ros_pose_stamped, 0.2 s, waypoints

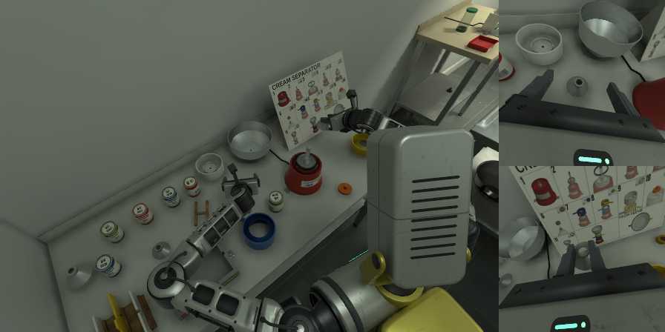R 588 -276 194, 82 2 -57, 2 -100 0, 25. L 562 119 96, 77 -29 -57, -35 -94 0, 100. Base. Camera 22 306 873, 58 -24 -78, -45 -89 -6
right_pose: {position: {x: 0.5884, y: -0.2756, z: 0.1936}, orientation: {x: -0.886, y: -0.010, z: -0.464, w: 0.006}}
right_gripper: {position: 0.0246}
left_pose: {position: {x: 0.5622, y: 0.1190, z: 0.0958}, orientation: {x: 0.873, y: -0.157, z: 0.454, w: 0.082}}
left_gripper: {position: 0.1004}
base: {forward: 0.0000, left: 0.0000, turn_left: 0.000}

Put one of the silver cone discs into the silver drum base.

right_pose: {position: {x: 0.5686, y: -0.2427, z: 0.2227}, orientation: {x: -0.886, y: -0.015, z: -0.463, w: 0.008}}
right_gripper: {position: 0.0001}
left_pose: {position: {x: 0.5625, y: 0.1190, z: 0.0965}, orientation: {x: 0.873, y: -0.157, z: 0.454, w: 0.082}}
